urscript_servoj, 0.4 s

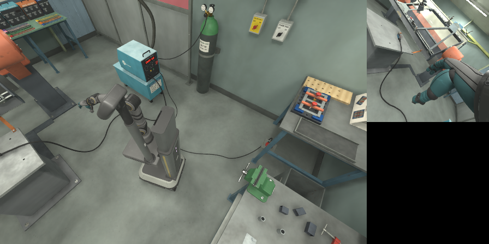R joints -27 -10 -29 118 15 15 -26, 520 0 404, 34 0 -94, 93 14 34, 70, tips 12 -2 104, 18 80 106, 4 81 106. Torso joints 491. Base. Camera -459 479 1325, 19 -53 -83, -95 -31 -2
servoj([-0.4668, -0.1736, -0.5123, 2.0532, 0.2549, 0.2679, -0.4486])
rq_move(34)
set_thumb([0.012, -0.002, 0.104])
set_index([0.018, 0.080, 0.106])
set_middle([0.004, 0.081, 0.106])
set_torso([0.491])
set_base([0.000, 0.000, 0.0000])

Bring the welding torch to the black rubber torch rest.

servoj([-0.4671, -0.1750, -0.5132, 2.0541, 0.2555, 0.2680, -0.4498])
set_thumb([0.012, -0.002, 0.105])
set_base([0.028, 0.026, -0.0117])
